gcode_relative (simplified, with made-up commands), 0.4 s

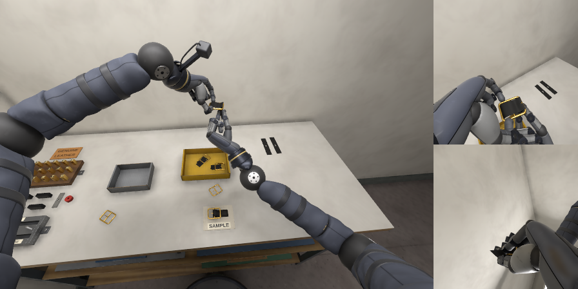R 579 -14 297, 83 -7 56, 11 99 -5, 0, tips 15 39 125, 17 52 126, 6 45 65, -10 42 58, -21 41 53. L 589 12 317, -9 -46 -89, -99 14 2, 21, tips 17 -21 107, 17 -70 108, 7 -45 63, -10 -43 56, -22 -42 51. Base. Head 0 46. Camera 131 0 621, 69 0 -72, 0 -100 0

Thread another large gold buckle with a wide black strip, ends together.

T1 G91 G1 X-0.7 Y-4.5 Z4.3 A-14.7 B1.5 C-0.2 S0.0
T2 G91 G1 X0.0 Y0.0 Z0.0 A0.0 B0.0 C0.0 S5.6
